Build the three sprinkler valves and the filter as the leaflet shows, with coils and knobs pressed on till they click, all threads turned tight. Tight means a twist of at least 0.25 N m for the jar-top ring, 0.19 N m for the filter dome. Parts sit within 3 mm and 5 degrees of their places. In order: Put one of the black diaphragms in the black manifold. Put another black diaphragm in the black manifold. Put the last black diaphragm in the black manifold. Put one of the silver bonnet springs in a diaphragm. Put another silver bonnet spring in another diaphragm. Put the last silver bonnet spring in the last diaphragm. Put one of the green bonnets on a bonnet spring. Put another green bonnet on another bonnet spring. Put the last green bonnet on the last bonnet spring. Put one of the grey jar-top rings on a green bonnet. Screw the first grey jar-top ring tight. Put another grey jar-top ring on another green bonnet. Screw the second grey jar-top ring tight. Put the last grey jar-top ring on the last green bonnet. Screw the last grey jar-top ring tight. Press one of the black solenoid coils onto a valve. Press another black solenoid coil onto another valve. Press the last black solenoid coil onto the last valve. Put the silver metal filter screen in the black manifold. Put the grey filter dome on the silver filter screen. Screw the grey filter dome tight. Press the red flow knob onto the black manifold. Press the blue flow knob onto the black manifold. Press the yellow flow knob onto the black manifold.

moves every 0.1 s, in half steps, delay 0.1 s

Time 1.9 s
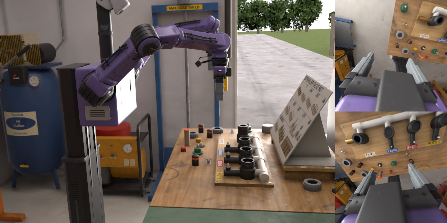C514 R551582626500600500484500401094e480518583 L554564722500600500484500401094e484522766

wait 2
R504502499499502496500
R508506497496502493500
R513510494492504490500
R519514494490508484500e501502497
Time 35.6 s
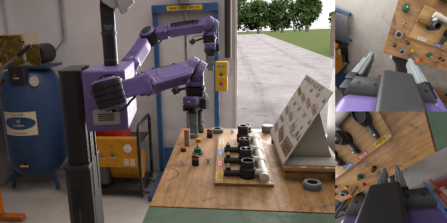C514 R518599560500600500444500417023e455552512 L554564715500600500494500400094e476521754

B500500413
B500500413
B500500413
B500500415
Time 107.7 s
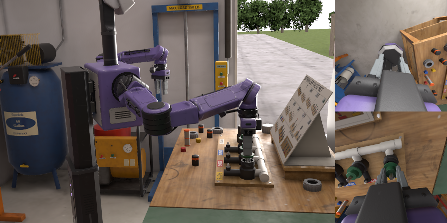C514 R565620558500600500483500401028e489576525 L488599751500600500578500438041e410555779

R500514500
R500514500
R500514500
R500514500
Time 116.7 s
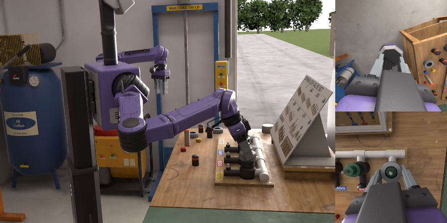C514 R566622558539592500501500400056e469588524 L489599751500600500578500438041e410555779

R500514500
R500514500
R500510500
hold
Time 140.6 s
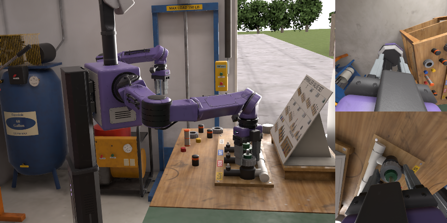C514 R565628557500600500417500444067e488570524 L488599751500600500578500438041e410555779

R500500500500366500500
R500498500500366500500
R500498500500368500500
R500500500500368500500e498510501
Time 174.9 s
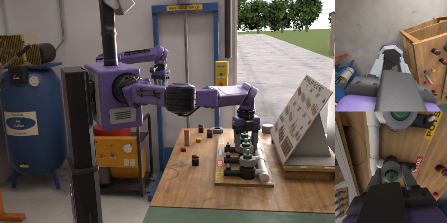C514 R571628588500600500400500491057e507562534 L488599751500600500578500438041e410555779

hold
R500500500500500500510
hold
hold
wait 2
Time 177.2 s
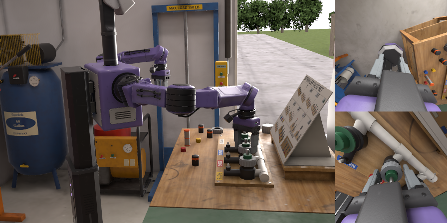C514 R571628589500600500571500430067e507563534 L489599751500600500578500438041e410555779

R499500498500374500500
R500500500500374500500
R500500500500376500500
R498500501500376500500
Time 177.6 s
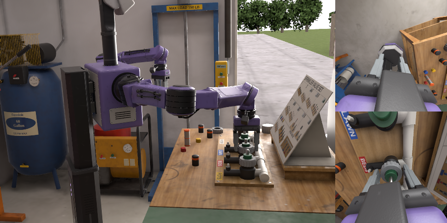C514 R571628588500600500600500501067e507564534 L489599751500600500578500438041e410555779

R500500500500376500500
R500500500500374500500
R500500500500374500500
R500498500500374500500
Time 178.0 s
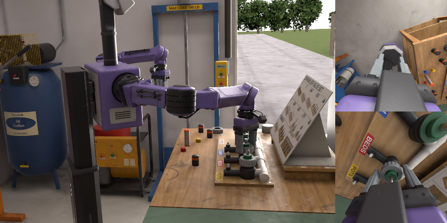C514 R571628589500600500571501570067e507564534 L489599751500600500578500438041e410555779

R500498500502376499500
R500500500502376499500
R500500500502376499500e497508499 Le500498500
R500500500500374500500
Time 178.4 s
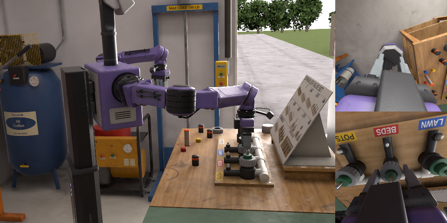C514 R571627589500600500502500600067e507564534 L489599751500600500578500438041e410555779

R499500498500376500500
R500500500500388500500
R500500500500408500500
R500500500500432500500
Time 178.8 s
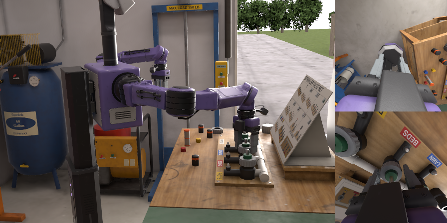C514 R571628588500600500433500574067e507565534 L489599751500600500578500438041e410555779

R500500500500454500500
R500500500500474500500
hold
hold
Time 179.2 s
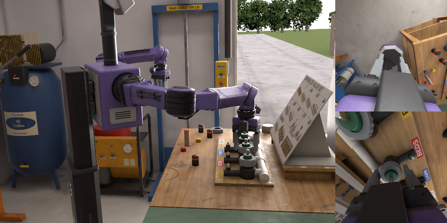C514 R571628589500600500412500547067e507565534 L489599751500600500578500438041e410555779

R500498500500500500460
R500498500500502500460
R500500500500502500460
R500500500500500500490
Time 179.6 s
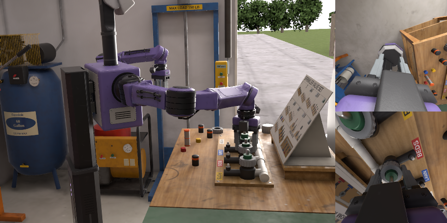C514 R571628588500600500411500546056e507565534 L489599751500600500578500438041e410555779

R500500500500502500490
R500500500500536500490
R500500500500580500500
R500500500500616500500
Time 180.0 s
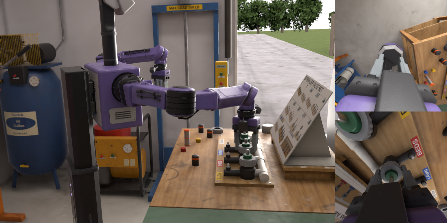C514 R571628588500600500417500556056e507565534 L489599751500600500578500438041e410555779

R500500500500628500500
R500500500500630500500
R498500501500630500500e499504498
R498500501500630500500
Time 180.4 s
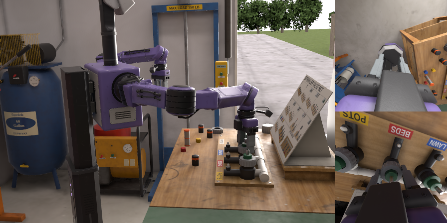C514 R571628588500600500480500598056e507564534 L489599751500600500578500438041e410555779

R498500501500630500500
R498500501500630500500
R498500501500632500500
R498500501500632500500
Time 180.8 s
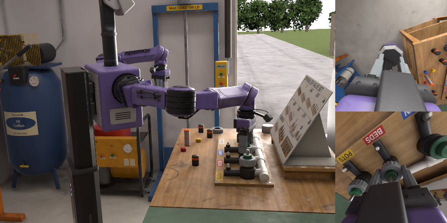C514 R571628588500600500557500582056e507565534 L489599751500600500578500438041e410555779

R498500501500630500500
R498500501498630501500
R498500501498630501500
R498500501498632501500e503504501 Le501500502
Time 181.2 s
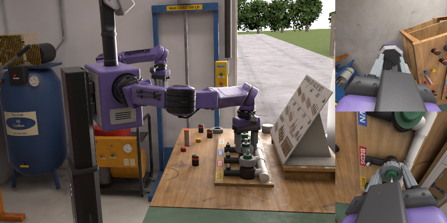C514 R571628588500600500599500515056e507564534 L489599751500600500578500438041e410555779

R498500501500630500500
R498500501500630500500
R498500501500630500500
R500500500500632500500
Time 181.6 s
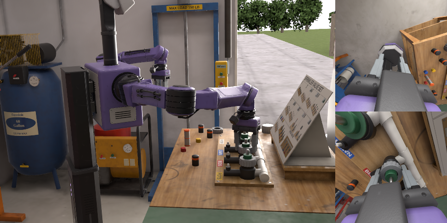C514 R571628588500600500579500439056e507564534 L489599751500600500578500438041e410555779

R500500500500632500500
R500500500500630500500
R500500500500630500500
R500500500500630500500
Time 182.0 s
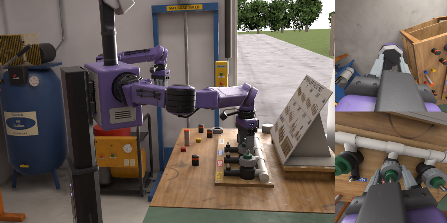C514 R571628588500600500510500401056e507563534 L488599751500600500578500438041e410555779

R500500500500630500500
R500500500500620500500
R500500500500606500500e502502499
R500500500500586500500
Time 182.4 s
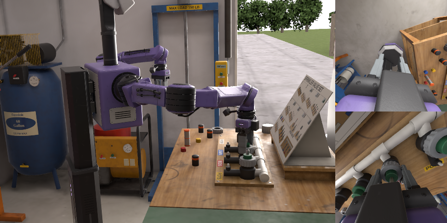C514 R571628588500600500438500422056e507563534 L488599751500600500578500438041e410555779

R500500500500570500500
R500500500500556500500
R500500500500546500500
R500500500500536500500
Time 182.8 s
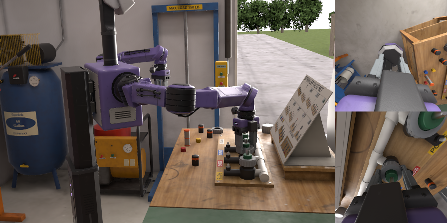C514 R571628588500600500411500455056e507563534 L488599751500600500578500438041e410555779

R500500500500528500500
R500500500500524500500
R500500500500524500500
R500500500500524500500
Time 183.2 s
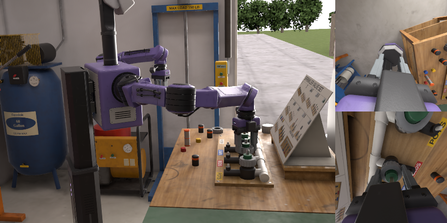C514 R571628588500600500404500471056e507563534 L488599751500600500578500438041e410555779

R500500500500524500500
R500500500500520500500
R500500500500496500500
hold
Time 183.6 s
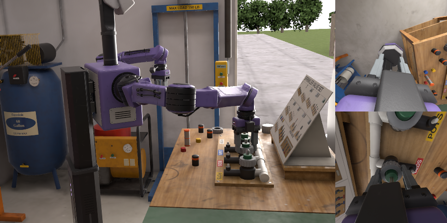C514 R571628589500600500402500482056e507563534 L488599751500600500578500438041e410555779

hold
hold
hold
R500500500500496500513
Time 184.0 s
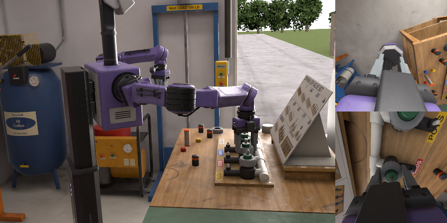C514 R571628589500600500402500478056e507563534 L488599751500600500578500438041e410555779

hold
R500500500500498500500
hold
R500494500
R500478500
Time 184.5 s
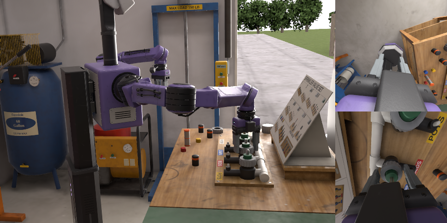C514 R571628589500600500403500477069e507563534 L489599751500600500578500438041e410555779

R500454500
R499426503500498500500
R498410511500492500500
R497412539500480500500
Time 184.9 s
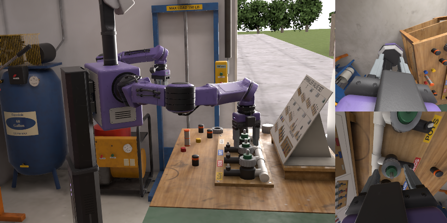C514 R571621589500600500403500477069e507562534 L489599751500600500578500438041e410555779

R492428570498468501513
R490456601498460501500
R490480618498456501500e557474556
R488502625501454502500
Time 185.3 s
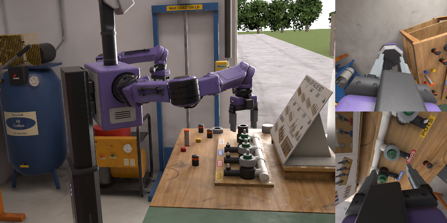C514 R570608599501600500408500461082e512556538 L488599751500600500578500438041e410555779

R488514625503454501500
R487524623502456499500
R487528623502456499500e555496580
R487534623500456500500e553502586
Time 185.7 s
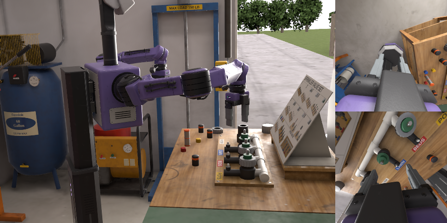C514 R568609621500600500422500437082e522553550 L489599751500600500578500438041e410555779

R487536623502456499500e548506589
R487538623502456499500e543510593
R488538620502456499500e538516597
R488540620502456499500e534522605
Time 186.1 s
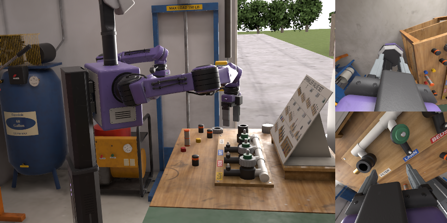C514 R565615643500600499442499418082e531553567 L489599751500600500578500438041e410555779

R488542620502456499500e527530603
R488544620502454499500
R488542620502454499500
R488542620502456499500e503534613
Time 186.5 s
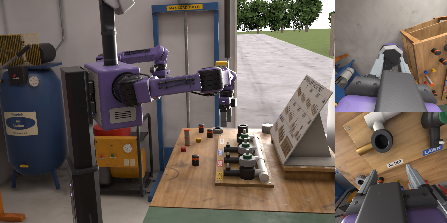C514 R563622664499600499467499406082e536557586 L489599751500600500578500438041e410555779

R488542620502456499500e494542612
R488542620502456499500e485544617
R489540616501456497500e474540615
R490536607503460497500e467534608
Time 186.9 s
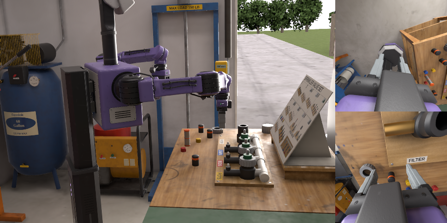C514 R561630686499600499494499400082e536564607 L489599751500600500578500438041e410555779

R492528594503466497500e463534595
R495520572502474499500e463524576
R496514550502482499500
R500508525
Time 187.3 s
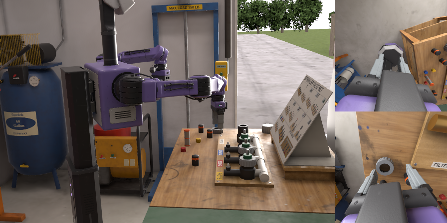C514 R559635703499600500516500401082e529570625 L488599752500600500578500438041e410555779

R501504510
hold
hold
hold
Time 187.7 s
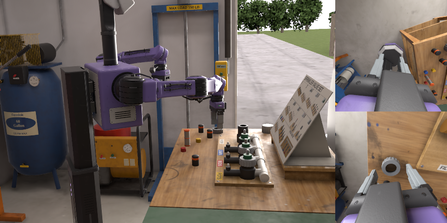C514 R559636707500600500520500402082e527571629 L489599751500600500578500438041e410555779

R502512499
R502522499
R502532499
R502530499
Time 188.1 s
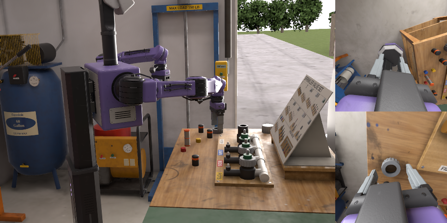C514 R559638706500600500520500402082e527571629 L488599751500600500578500438041e410555779

R500526500
R498518501
R500510500
R500504500
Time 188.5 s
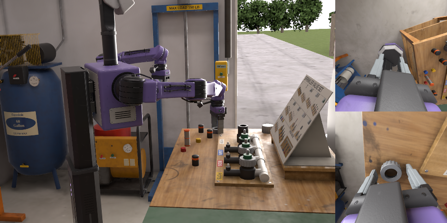C514 R559643706500600500520500402082e526574630 L489599751500600500578500438041e410555779

hold
R500500500500502500460
R500500500500502500460
R500500500500500500460
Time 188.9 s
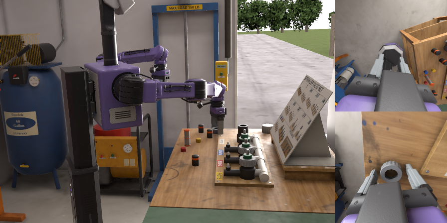C514 R559643707500600500520500402080e526574630 L489599751500600500578500438041e410555779

R500500500499500498460
R500498500499500498490
R500498500500500500490
R500500500500500500490
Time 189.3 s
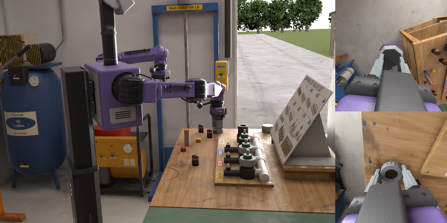C514 R559643707501600500519500402057e526574631 L488599751500600500578500438041e410555779

hold
hold
hold
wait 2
R501484496
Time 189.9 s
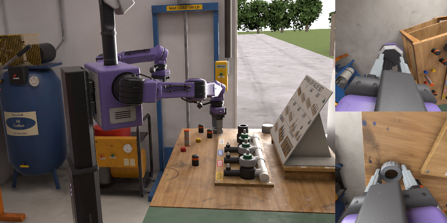C514 R559643707500600500519500402057e526574631 L488599751500600500578500438041e410555779

R502468489500498500500
R507450466500492500500e527478450
R511444439501486502500e539474428
R518440409501482502500e545470398
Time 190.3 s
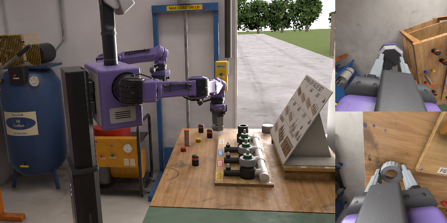C514 R560638703501600500522500402057e528571627 L488599752500600500578500438041e410555779

R522438391499480503500e541464386
R523442382498478501500e532470383
R522444380498478501500e522474385
R522448378498478501500e512476386
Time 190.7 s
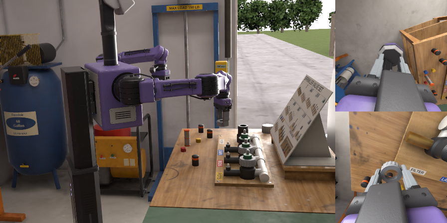C514 R563627685501600501534500406057e536566608 L489599751500600500578500438041e410555779

R523450376499478503500e503480387 Le500500500
R523454376499478503500e496488389
R525454375499478503500e490488396
R524460373498478501500e482490398
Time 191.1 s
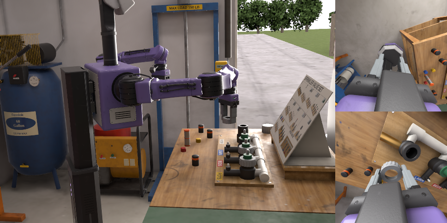C514 R567618663500600501546501411057e537562587 L489599752500600500578500438041e410555779

R524462373498478501500e474490399
R524466373498478501500e469498403
R523472371498478501500
R525482371498478501500
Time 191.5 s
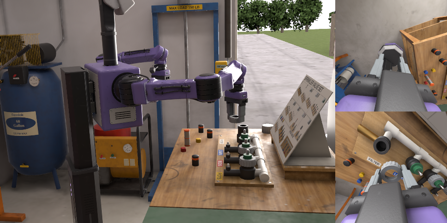C514 R572611641501600501558500418057e533561568 L488599752500600500578500438041e410555779

R524498378498480501500
R519524407498484501500
R511548441498488501500e482528466
R505554473
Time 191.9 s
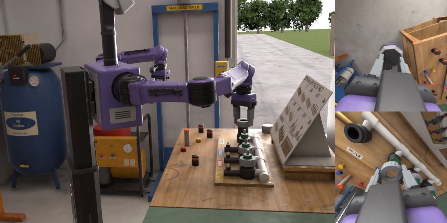C514 R575612621500600501567500425057e526561554 L488599751500600500578500438041e410555779

R501546491
R499526498
hold
hold
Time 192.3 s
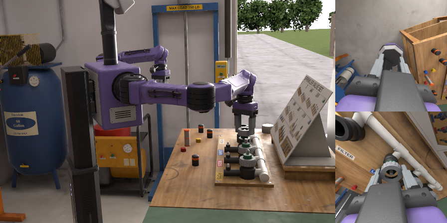C514 R576620619500600500568500427057e525565552 L489599751500600500578500438041e410555779

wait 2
R501502502
R501504502
R499508503
R498510501
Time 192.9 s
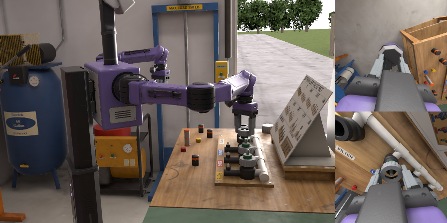C514 R576620619500600500568500427057e525566552 L489599751500600500578500438041e410555779

R498512501
R500514500
R500514500
R500514500
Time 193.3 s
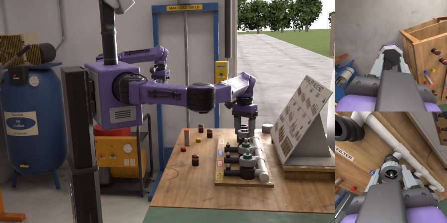C514 R576622619500600500568500427057e525566552 L489599751500600500578500438041e410555779

R500514500
R499514498
R500512500
R500510500
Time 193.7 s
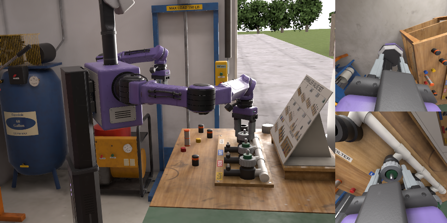C514 R576625619500600500568500427057e525567552 L489599751500600500578500438041e410555779

R500506500
hold
hold
R500504500500546500500
